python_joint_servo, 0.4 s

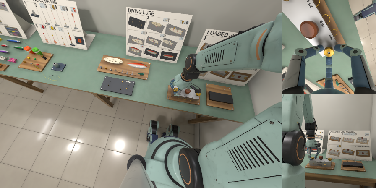R joints -9 7 130 -3 33 -107, 326 51 68, 0 0 -100, -47 88 0, 35, tips 0 -26 146, 22 13 147, -22 13 146. Torso joints 160. Base. Camera 36 222 624, 35 8 -93, 21 -98 0
arm.servo_j([-0.151, 0.120, 2.264, -0.060, 0.570, -1.865])
arm.gripper.move(0.035)
arm.move_thumb(0.000, -0.026, 0.146)
arm.move_index(0.022, 0.013, 0.147)
arm.move_middle(-0.022, 0.013, 0.146)
torso.move(0.160)
base.move(0.000, 0.000, 0.000)

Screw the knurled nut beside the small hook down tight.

arm.servo_j([-0.153, 0.121, 2.263, -0.067, 0.572, -2.721])
arm.gripper.move(0.027)
arm.move_thumb(0.000, -0.022, 0.146)
arm.move_index(0.018, 0.011, 0.147)
arm.move_middle(-0.019, 0.011, 0.146)
